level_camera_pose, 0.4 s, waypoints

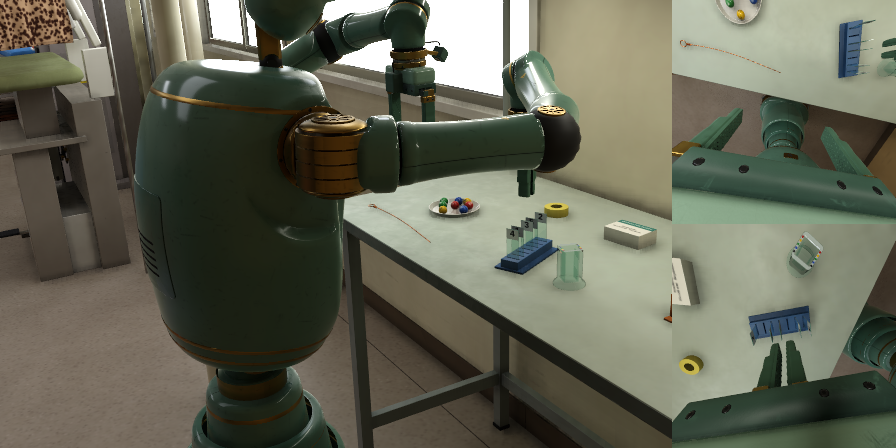R 325 432 1337, -1 100 -1, -63 -1 -77, 8. L 123 322 1427, 0 100 0, 43 0 -90, 110. Camera 577, -3 33 94, 100 7 0
R581608584499600499437499423008 L531581607500600500543500410110

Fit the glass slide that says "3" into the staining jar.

R582624586500600500433500426009
